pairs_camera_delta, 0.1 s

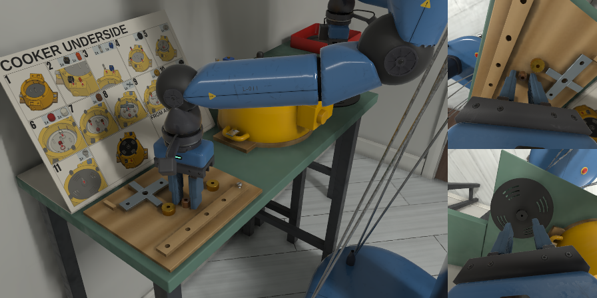R 300 -229 1180, 0 84 54, -12 54 -83, 42. L -69 91 793, 0 84 54, -93 -20 31, 27. Base. Camera 520, 0 -84 -54

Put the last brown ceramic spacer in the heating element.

L: position x=+0 y=+0 z=+0 grip=-27 | base forward=+0 left=+0 turn_left=+0.0
